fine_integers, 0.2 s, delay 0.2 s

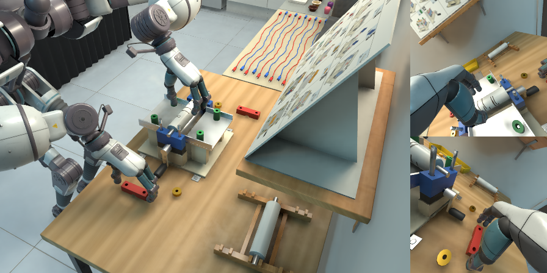R 669 -255 833, 1 0 -100, 100 -1 1, 100, tips 21 -2 153, 34 118 155, 9 118 155. L 698 -3 969, -1 0 -100, -100 0 1, 56, tips 21 -20 154, 33 -96 155, 9 -97 155. Base. Camera 1121 -715 1607, -32 65 -68, 89 45 1
66867,-25495,83309,22236,22112,143,9994,2087,-250,15335,3409,11763,15468,862,11806,15460,69822,-251,96911,22219,-22130,-163,5611,2106,-1982,15351,3321,-9612,15496,895,-9652,15461,0,0,0

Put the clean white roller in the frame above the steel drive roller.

73446,-24747,85761,22223,22196,87,7196,2156,1248,15342,3404,10262,15468,857,10257,15460,69960,-238,93591,22228,-22144,-165,3934,2108,-2976,15352,3320,-8670,15497,894,-8760,15462,10,10,0
